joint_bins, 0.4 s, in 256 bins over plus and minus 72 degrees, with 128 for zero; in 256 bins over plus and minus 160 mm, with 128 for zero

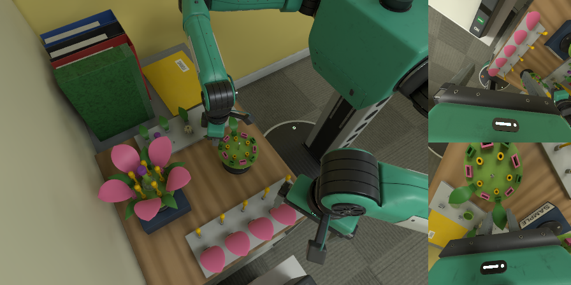R joints 96 23 -98 98 -88 84 -70, 574 -41 958, 3 -2 -100, 58 81 0, 30. L joints 122 52 -104 97 -70 99 -112, 575 318 1159, 0 0 -100, 42 -91 0, 110. Torso joints 611. Base. Camera 799 349 1716, -24 -43 -87, -87 50 -1

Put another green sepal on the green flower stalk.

128 128 128 128 128 128 128 0 128 128 128 128 128 128 128 255 128 128 128 128
